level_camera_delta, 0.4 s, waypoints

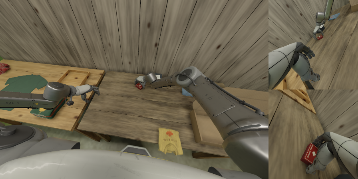R 58 712 611, 5 100 8, -71 -2 70, 85, tips 10 0 134, 25 102 135, 6 101 135, -11 102 131. L -301 551 360, 6 100 7, -64 9 -77, 68, tips 12 -9 134, 25 -93 136, 7 -94 135, -12 -94 131. Base. Head 9 52. Camera 735, 0 79 62, 100 0 0

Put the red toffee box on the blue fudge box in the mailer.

R500500499500500502488t501506500i499494500m500496500r500497500 L500500500500500500501t500500500i500501500m500500500r501500500 B500500500
